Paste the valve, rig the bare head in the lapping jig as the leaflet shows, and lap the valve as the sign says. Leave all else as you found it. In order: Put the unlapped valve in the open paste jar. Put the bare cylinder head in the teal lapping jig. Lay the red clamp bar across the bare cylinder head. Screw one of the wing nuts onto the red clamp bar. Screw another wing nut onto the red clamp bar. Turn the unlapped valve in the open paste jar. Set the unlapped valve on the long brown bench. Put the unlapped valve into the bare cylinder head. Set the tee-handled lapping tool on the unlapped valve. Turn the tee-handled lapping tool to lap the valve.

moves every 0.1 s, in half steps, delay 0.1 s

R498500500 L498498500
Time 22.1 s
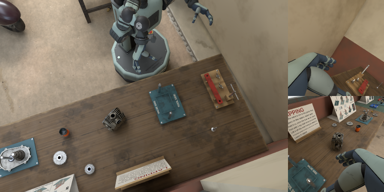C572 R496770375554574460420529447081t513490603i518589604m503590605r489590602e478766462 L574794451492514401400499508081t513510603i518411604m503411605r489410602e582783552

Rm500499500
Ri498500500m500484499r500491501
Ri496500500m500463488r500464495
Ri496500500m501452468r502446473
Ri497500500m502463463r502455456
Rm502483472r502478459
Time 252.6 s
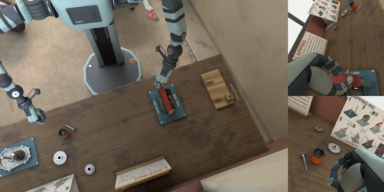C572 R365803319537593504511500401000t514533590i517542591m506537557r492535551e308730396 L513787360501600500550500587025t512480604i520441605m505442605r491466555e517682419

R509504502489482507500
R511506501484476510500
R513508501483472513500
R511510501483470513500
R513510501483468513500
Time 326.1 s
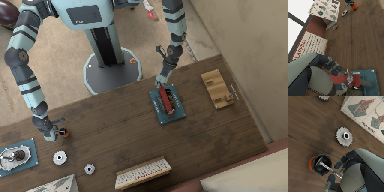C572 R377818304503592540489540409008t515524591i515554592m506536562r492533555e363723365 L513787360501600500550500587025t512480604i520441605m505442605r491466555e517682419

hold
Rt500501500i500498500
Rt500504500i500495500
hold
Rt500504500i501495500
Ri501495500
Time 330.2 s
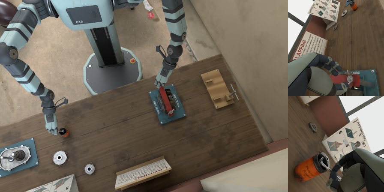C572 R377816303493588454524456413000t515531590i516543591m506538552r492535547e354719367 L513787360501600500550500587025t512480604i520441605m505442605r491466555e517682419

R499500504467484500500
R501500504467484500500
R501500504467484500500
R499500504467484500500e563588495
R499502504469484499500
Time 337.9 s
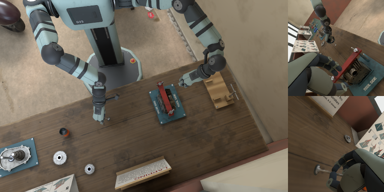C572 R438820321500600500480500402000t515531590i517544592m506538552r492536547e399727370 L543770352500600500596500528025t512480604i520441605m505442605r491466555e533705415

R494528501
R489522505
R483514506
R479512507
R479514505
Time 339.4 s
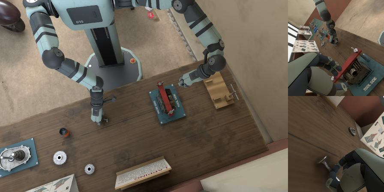C572 R432830322500600500480500402000t515530591i516543591m506538552r492536547e397733369 L543770352500600500596500528025t512480604i520441605m505442605r491466555e533705415

R497502503
R497504503
R499504502
R499504502
R499504502
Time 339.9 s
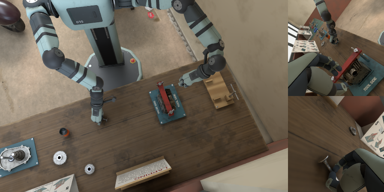C572 R431831322500600500480500402000t516530591i516543591m506538552r492536547e397734369 L543770352500600500596500528025t512480604i520441605m505442605r491466555e533705415

R497504503
R499498502
hold
hold
hold
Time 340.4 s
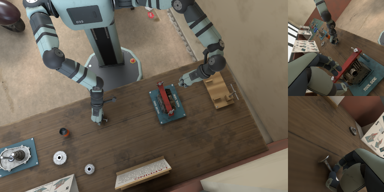C572 R431831322500600500480500402000t516530591i516543591m506538552r492536547e397734369 L543770352500600500596500528025t512480604i520441605m505442605r491466555e533705415

R497498503
hold
Rt500504498i501497498
Rt500502499i500499499
Rt500499500i500501500
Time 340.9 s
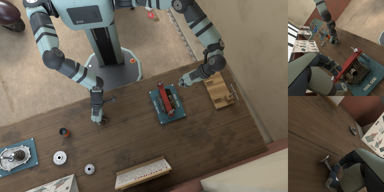C572 R431831322500600500480500402000t516530591i516543591m506538552r492536547e397734369 L543770352500600500596500528025t512480604i520441605m505442605r491466555e533705415

hold
Rt500498500i500501500
Ri500501500
Rt500497500i499503500
Rt500494500i499509500m500499503r500499503
Rt499495500m500498506r500498505
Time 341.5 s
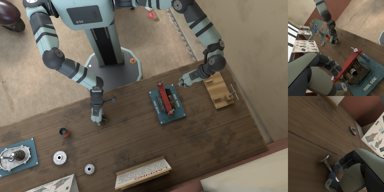C572 R431831322500600500480500402001t515528591i516545591m506538552r492536547e397734369 L543770352500600500596500528025t512480604i520441605m505442605r491466555e533705415

Rt499498500m500499507r500498506
Rm500499506r500499505
Rm500500504r500499504
R498496500t500501500
R498490500m499500502
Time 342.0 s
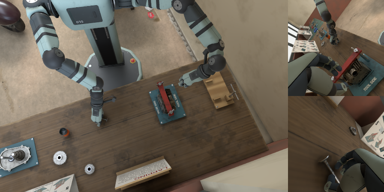C572 R431831322500600500480500402008t515524591i515553591m506536561r492534554e397734369 L543770352500600500596500528025t512480604i520441605m505442605r491466555e533705415

R499482502
R497474503
R496470501
R496472501
R499478502
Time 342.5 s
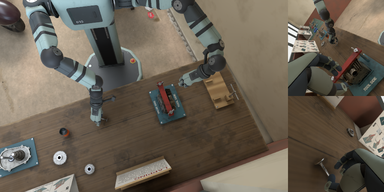C572 R431827322500600500480500402007t515525591i515553591m505536562r492533555e396730368 L543770352500600500596500528025t512480604i520441605m505442605r491466555e533705415

R499486502
hold
hold
hold
R488492503500496500500
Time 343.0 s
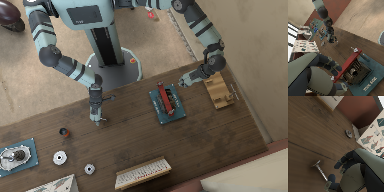C572 R431824322500600500480500402007t515525591i515554591m505536562r492533555e395728369 L543770352500600500596500528025t512480604i520441605m505442605r491466555e533705415

R476482502500490500500
R454466497500480498500
R437456497501470498500
R436456499501466498500
R445462503502464500500
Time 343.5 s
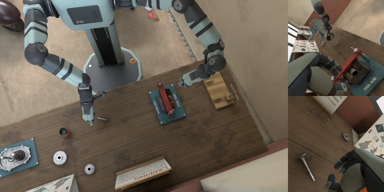C572 R420816322501600500500500400007t515525591i515554591m505536562r492533555e380716367 L543770352500600500596500528025t512480604i520441605m505442605r491466555e533705415

R462474505500462500500
R477484506500462500500
R483492504500462498500
R483494504500462498500
R483494504500462500500
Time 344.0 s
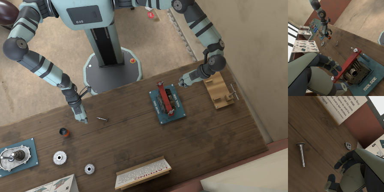C572 R414812323501600500533500406007t515525591i515554591m505536562r492533555e366710368 L543770352500600500596500528025t512480604i520441605m505442605r491466555e534706415

R483494506500462500500e460500504
R483494506500462500500e460504504
R483494506498462500500
R484494504498462500500
R485494506500462500500
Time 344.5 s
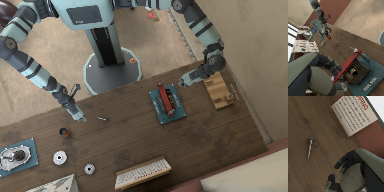C572 R410811324500600500563500422007t515525591i515554591m505536562r492533555e356709370 L543770352500600500596500528025t512480604i520441605m505442605r491466555e534706415

R483494506500462500500
R483494506500462498500
R483494506500462498500
R483496506500462500500
R485494506500462500500
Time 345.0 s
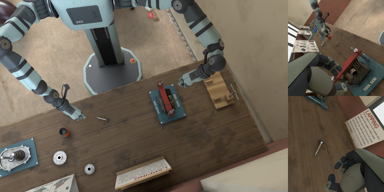C572 R406809325500600499586500448007t515525591i515554591m505536562r492533555e351710371 L543770352500600500596500528025t512480604i520441605m505442605r491466555e534706415

R485494506500462500500
R485494506500462500500
R485496506500462500500
R485494506500464500500
R485496506500466500500
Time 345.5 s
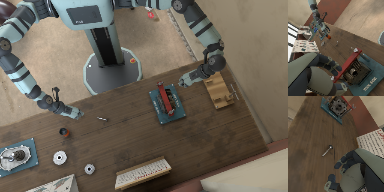C572 R403808326500600499598500480007t515525591i515554591m505536562r492533555e351711370 L543770352500600500596500528025t512480604i520441605m505442605r491466555e534706415

R489496505500474500500
R493498504500484500500
hold
R497498503500498500500
hold
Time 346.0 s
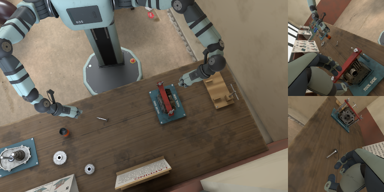C572 R402808326500600499600500493007t515525591i515554591m505536562r492533555e351712370 L543770352500600500596500528025t512480604i520441605m505442605r491466555e534706415

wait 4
R498498500
hold
hold
hold
B500503500
B502510500
B504521500
B506532501
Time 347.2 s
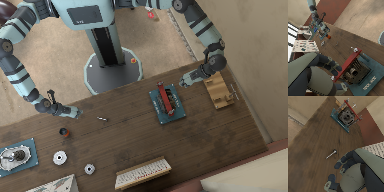C572 R403808326500600499600500493007t515525591i515554591m505536562r492533555e353711370 L545769352500600500596500528025t512480604i520441605m505442605r491466555e535706415

B507542501
B509550501
B510556501
B511559501
B511561501
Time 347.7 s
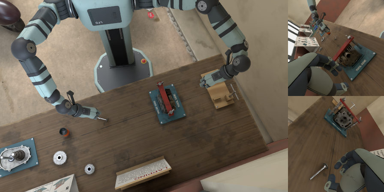C572 R429808324500600499600500494007t515525591i515554591m505536562r492533555e376712368 L571770350500600500596500529025t512480604i520441605m505442605r491466555e558706414

B511559501
B510555501
B509550501
B507542500
B505533500
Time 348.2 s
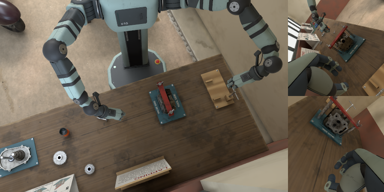C572 R461808322500600499600500494007t515525591i515554591m505536562r492533555e410711366 L603770349499600500596501529025t512480604i520441605m505442605r491466555e592705412

R495500503500500498500 B504522500
B502511500
R494500501
hold
hold
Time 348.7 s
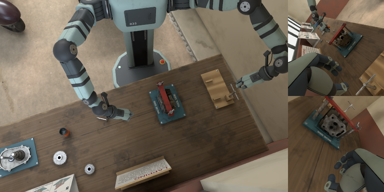C572 R467808322500600499600500494007t515525591i515554591m505536562r492533555e416712366 L608770348500600500596500529025t512480604i520441605m505442605r491466555e598705412

hold
hold
hold
R499498502
hold
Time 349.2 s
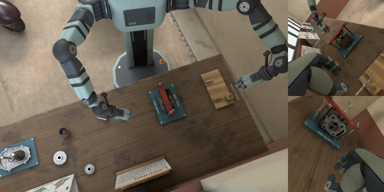C572 R467808322500600499600500494007t515525591i515554591m505536562r492533555e416712366 L608770349500600500596500529025t512480604i520441605m505442605r491466555e598706412

hold
hold
R499502502 L499502502
R500514502e501520498 L499514502e501520496
R499530502e501536498 L497530503e501536498
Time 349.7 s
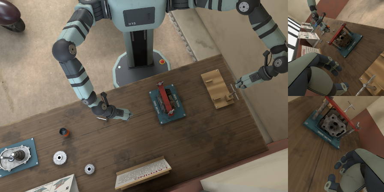C572 R467809322500600499600500494007t515525591i515554591m505536562r492533555e416713365 L608771349500600500596500529025t512480604i520441605m505442605r491466555e598707412

R497540503e502546500 L497540503e500548498
R496538501e502544500 L497536503e500544498
R499526502e501532498 L497524503e499532496
hold
hold
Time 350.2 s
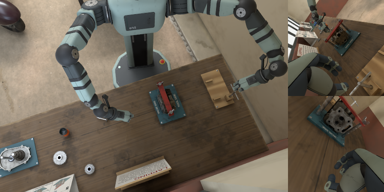C572 R467817322500600499600500494007t515525591i515554591m505536562r492533555e416720366 L608779348500600500596500529025t512480604i520441605m505442605r491466555e598715412

hold
hold
R498500500
R496500501500498500500
R494500501500494500500
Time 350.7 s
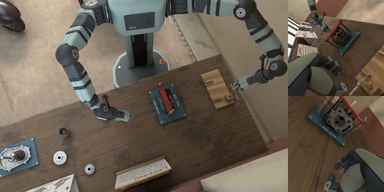C572 R467817322500600499600500494007t515525591i515554591m505536562r492533555e416721365 L608779349500600500596500529025t512480604i520441605m505442605r491466555e598715412

R490500502500486500500
R484500502500476500500
R478502501500470500500
R476504502500464500500
R476504502500462502500
